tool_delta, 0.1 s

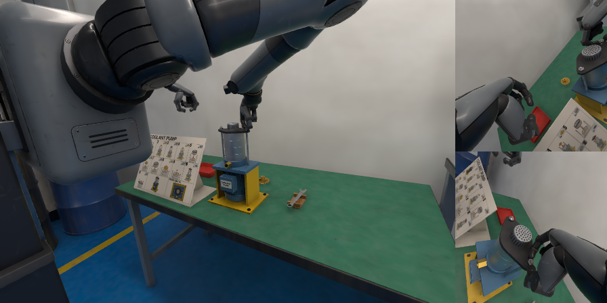R 65 146 808, 1 100 -1, -5 1 100, 4, tips 17 31 107, 25 59 109, 6 44 65, -13 42 59. L -188 75 975, 0 100 1, -80 0 -60, 6, tips 17 -30 108, 25 -62 109, 6 -44 75, -13 -40 67. Base. Camera 456, -2 27 96, 100 8 0

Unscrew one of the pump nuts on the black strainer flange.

R499499500500500544501t500500500i500501500m500500500r500500500 L500500500500500500499t500500500i500499500m500501500 B500500500
